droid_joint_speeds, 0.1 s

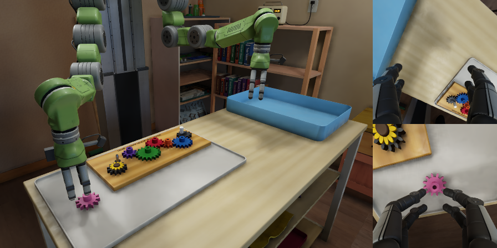R joints 32 25 13 63 135 126 113, 515 -467 845, -1 0 -100, 99 -16 -1, 33, tips 18 -24 147, 18 24 146, -18 24 147, -18 -24 146. L joints 5 4 77 28 126 140 -116, 566 238 996, 0 0 -100, 55 -84 0, 126, tips 18 74 147, 18 -74 147, -18 -74 147, -18 74 147. Torso joints 753. Camera 1119 -601 1279, -69 59 -41, 65 76 1

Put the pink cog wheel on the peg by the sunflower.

[0.00, 0.01, -0.01, -0.01, 0.01, -0.01, 0.01, 0.74, 0.000, 0.000, 0.000, 0.000, 0.000, 0.000, 0.000, 0.000, 0.000, 0.000, 0.000, 0.000, 0.00, 0.01, -0.01, 0.00, 0.00, 0.00, 0.00, 0.00, 0.000, 0.000, 0.000, 0.000, 0.000, 0.000, 0.000, 0.000, 0.000, 0.000, 0.000, 0.000, 0.000]
